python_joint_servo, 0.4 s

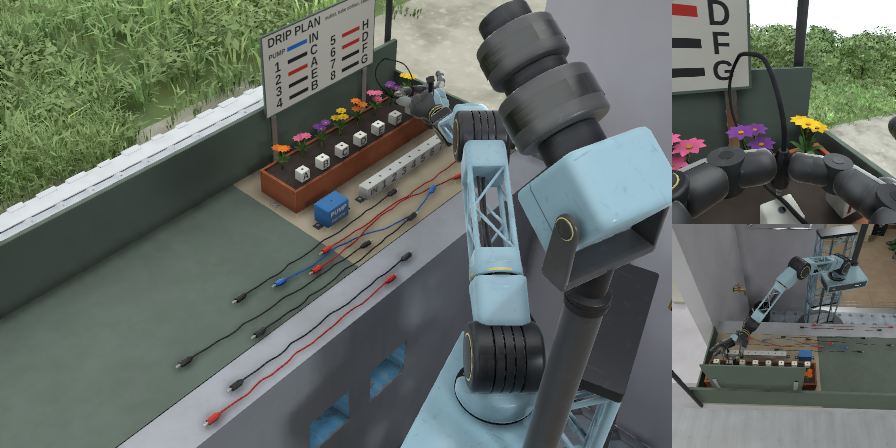R joints 62 63 -1 63 -35 -36 119, 659 -951 1078, 73 -68 -10, -68 -73 0, 7, tips 0 -17 158, 30 95 176, 0 13 159, -30 94 176. Torso joints 517. Camera -88 957 2276, 36 -67 -65, -88 -47 0
arm.servo_j([1.083, 1.100, -0.018, 1.108, -0.609, -0.631, 2.069])
arm.gripper.move(0.007)
arm.move_thumb(0.000, -0.017, 0.158)
arm.move_index(0.030, 0.095, 0.176)
arm.move_middle(0.000, 0.013, 0.159)
arm.move_ring(-0.030, 0.094, 0.176)
torso.move(0.517)

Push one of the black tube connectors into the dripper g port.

arm.servo_j([1.085, 1.105, -0.019, 1.121, -0.598, -0.647, 2.056])
arm.gripper.move(0.000)
arm.move_thumb(0.000, -0.001, 0.147)
arm.move_middle(0.000, -0.013, 0.143)
